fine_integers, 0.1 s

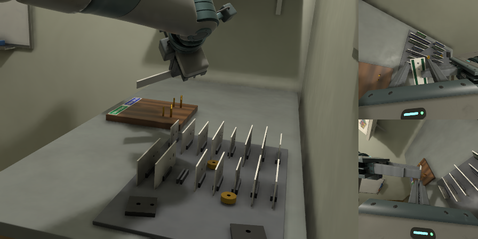R 585 -284 179, 20 83 -51, 24 -55 -80, 1. L 623 -266 191, 24 -55 -80, -20 -84 51, 63. Base. Camera 292 -1109 338, 33 89 -30, 94 -33 6
58484,-28386,17914,-21255,-1395,-3623,135,62310,-26551,19107,25425,-1753,3917,6334,0,0,0

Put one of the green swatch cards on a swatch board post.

58489,-28390,17952,-21257,-1397,-3623,25,62344,-26639,19027,25428,-1753,3904,4534,-6,-14,-2
